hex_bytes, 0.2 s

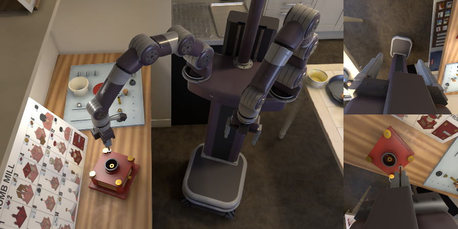R -268 1069 699, 0 100 0, -59 -1 81, 7. L 264 956 653, 0 100 0, -95 0 30, 94. Base. Camera 1292, 0 78 62, 100 0 0

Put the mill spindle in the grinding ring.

8D26B788780F7F9760FF5804800801800800800000800800800
